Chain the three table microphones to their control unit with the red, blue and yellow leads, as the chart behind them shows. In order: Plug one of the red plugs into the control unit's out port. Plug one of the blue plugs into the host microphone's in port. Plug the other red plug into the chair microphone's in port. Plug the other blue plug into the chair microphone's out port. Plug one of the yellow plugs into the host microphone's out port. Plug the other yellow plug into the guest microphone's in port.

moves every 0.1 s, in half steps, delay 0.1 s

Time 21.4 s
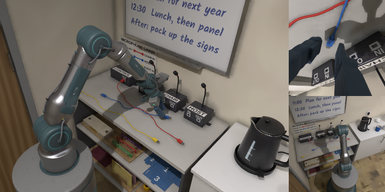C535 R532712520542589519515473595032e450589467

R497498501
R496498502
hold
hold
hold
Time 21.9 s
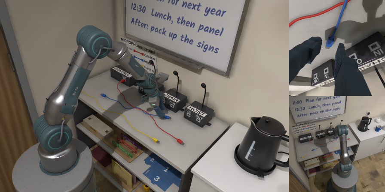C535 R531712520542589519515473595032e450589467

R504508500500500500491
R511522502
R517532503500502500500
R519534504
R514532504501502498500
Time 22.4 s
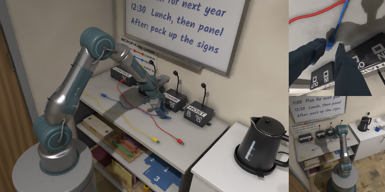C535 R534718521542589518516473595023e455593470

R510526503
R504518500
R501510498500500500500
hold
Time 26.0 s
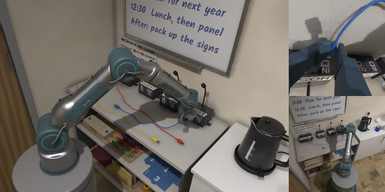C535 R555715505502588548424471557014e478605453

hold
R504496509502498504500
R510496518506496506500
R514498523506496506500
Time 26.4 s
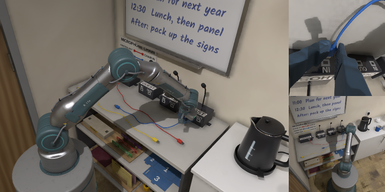C535 R556715506500587549424469557014e480607454

R515496521506498506500
R511496516
R509496512
R508496514
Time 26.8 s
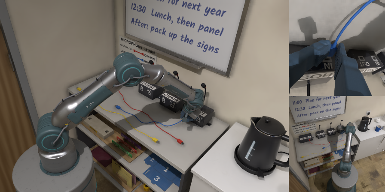C535 R559715510496586551424464554014e483611455

R510496515
R511498516
R513498517
hold
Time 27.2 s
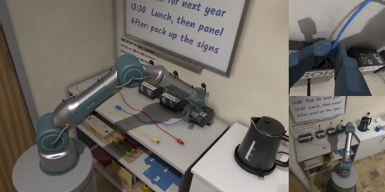C535 R561715512496586551424464555014e484614457

hold
R505498508
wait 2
R501498503
R496498500
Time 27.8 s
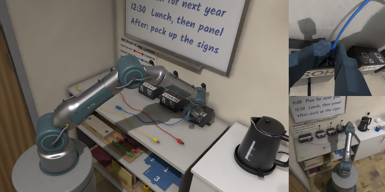C535 R562715513496586551424464554014e485614457

R495498497
hold
hold
R501496505
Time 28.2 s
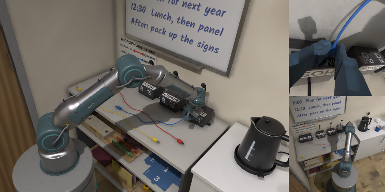C535 R562715513497586551424464554014e484613457

R505496510
R507498511
hold
hold
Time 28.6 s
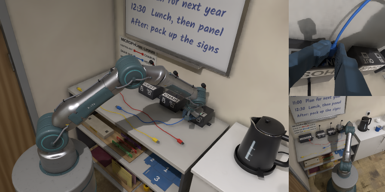C535 R562715513495586551424464554014e485614457

R500498504
R496498500
R495498497
hold
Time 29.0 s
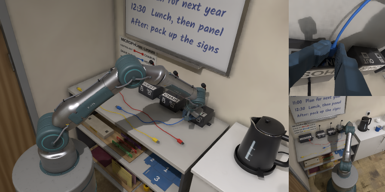C535 R562715513497586551424464554014e484613457

hold
hold
R496496500
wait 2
R496496500500498500510
R497496498500498500509
hold
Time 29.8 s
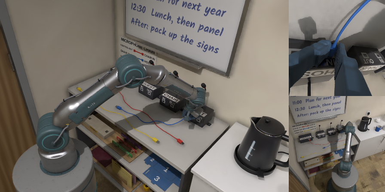C535 R561715513496586551424464554022e484613457

hold
R497498501
R494498499
hold
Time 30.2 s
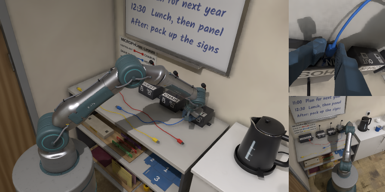C535 R561715513496586551424464554023e484613456

hold
hold
R498496499500500500477
hold
hold
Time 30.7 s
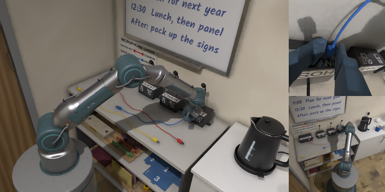C535 R561715512496586551424464554017e484613456

hold
hold
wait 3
R496496500
hold
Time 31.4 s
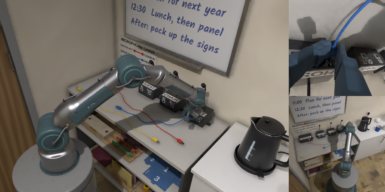C535 R561715512496586551424464554013e484613456

hold
R501496505
R505496510
hold
R505496510
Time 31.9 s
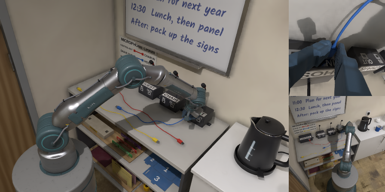C535 R561715512495586551424464554013e485614457

hold
hold
R500496504
R496496500
R494496499
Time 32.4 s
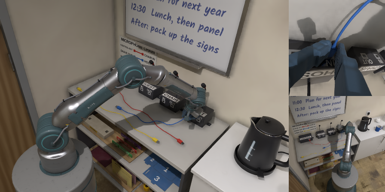C535 R561715512496586551424464554013e484613456

hold
hold
R494496499500500500518
hold
hold
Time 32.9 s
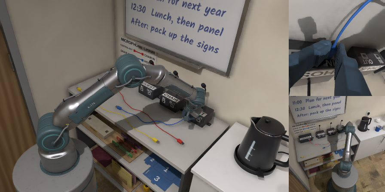C535 R561715512496586551424464554015e484612456

hold
hold
hold
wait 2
R493482500
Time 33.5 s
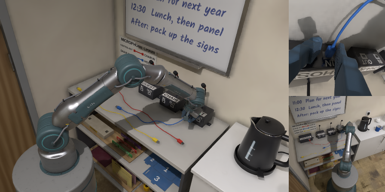C535 R561715512496586551424464554032e484612456

R485466498500502500500
R475448483497512501500
R471444466495526504500
R476460455491542506500
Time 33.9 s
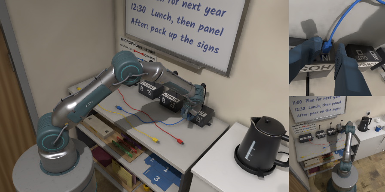C535 R557707510499586550428464559032e477604454

R483484450490556508500
R487498448489562510500
R489500449491562511500
R489500449493562512500
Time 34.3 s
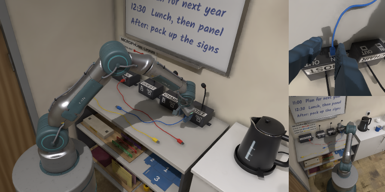C535 R554704499512590542461465585032e468595450

R489500449494564513500
R487500448493564515500
R486502450496562514500
R486502450499562513500
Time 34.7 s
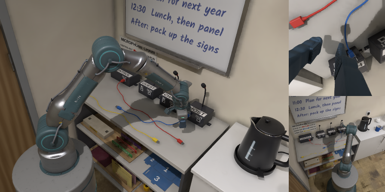C535 R552705488520593531508467594032e463591448

R484500448501564514500
R485502451501562514500
R487504452503560514500
R491514457503554511500
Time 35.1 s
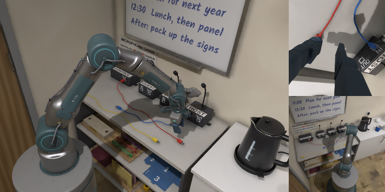C535 R549706478522595523552469579032e460589446

R494522464502544508500
R498526480501526505500
R500522493501512503500
R498512499
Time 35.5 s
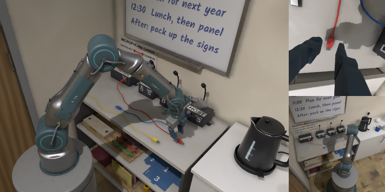C535 R548711471522596519573471561032e462590445

R497502501
hold
hold
hold
R501510503501500498492
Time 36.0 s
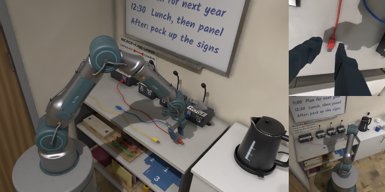C535 R549713471522596519574471561032e463590445

R503524507
R505534508
R508536507
R506534506
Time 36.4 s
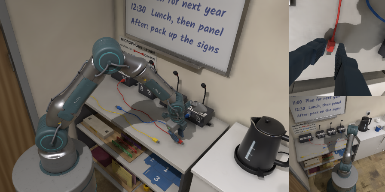C535 R550718473523596519574471561024e467594446

R504528505
R501518503
R499510502
hold
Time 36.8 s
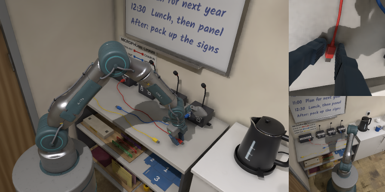C535 R551724473523596519574470561023e470596447

hold
R499504502500500500477
hold
hold
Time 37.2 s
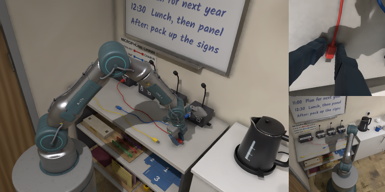C535 R551724473522596518574471561016e470596448

hold
R497498501
R496486502
R492470505501498498500
